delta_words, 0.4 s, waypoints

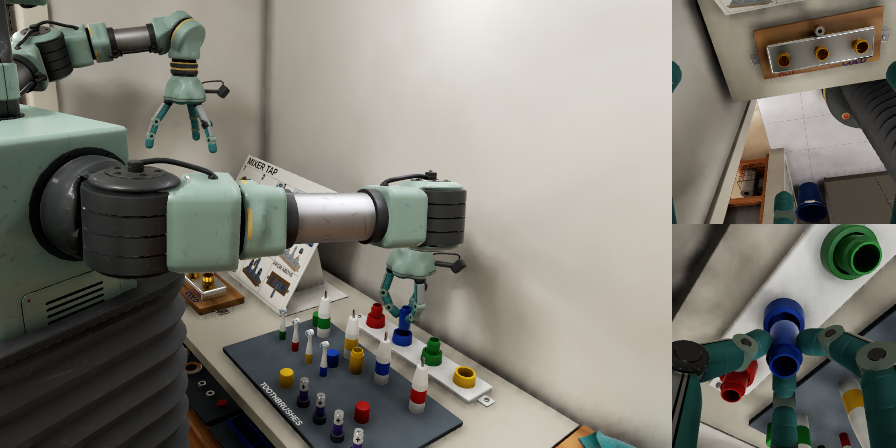R 175 514 932, 1 100 0, -66 0 -75, 20, tips 0 -18 146, 16 9 145, -15 9 145. L -332 255 1212, 0 100 0, 85 0 -52, 142, tips 0 82 147, 71 -41 147, -71 -41 147. Base. Camera 593, 2 34 94, 100 -7 0

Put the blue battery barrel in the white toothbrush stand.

R left 2 down 10 away 1 close 14t500510496i488493494m511495495 L down 1 away 1 tipaway 0 B500500500
